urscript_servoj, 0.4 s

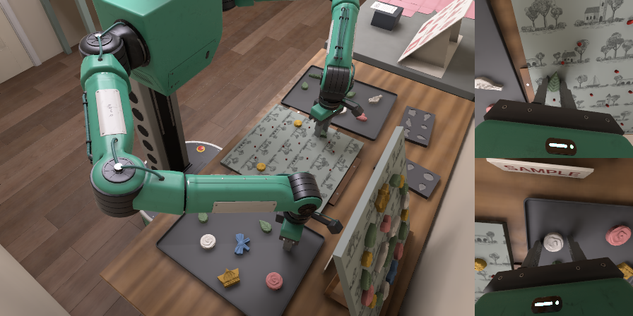R joints 87 40 -99 83 -91 79 -152, 673 -261 17, 0 0 -100, 25 -97 0, 53. L joints 98 31 -113 101 93 -71 52, 572 126 29, 0 0 -100, -28 -96 0, 25. Torso joints 612. Base. Camera 779 -651 810, -37 52 -77, 82 58 0
servoj([1.5116, 0.7004, -1.7209, 1.4406, -1.5927, 1.3745, -2.6468]) # right
rq_move(133) # right
servoj([1.7085, 0.5488, -1.9666, 1.7696, 1.6246, -1.2317, 0.9074]) # left
rq_move(197) # left
set_torso([0.612])
set_base([0.000, 0.000, 0.0000])

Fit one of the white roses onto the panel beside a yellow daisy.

servoj([1.5107, 0.6993, -1.7201, 1.4390, -1.5916, 1.3739, -2.6501]) # right
rq_move(186) # right
servoj([1.7046, 0.5482, -1.9679, 1.7679, 1.6227, -1.2295, 0.9064]) # left
rq_move(255) # left
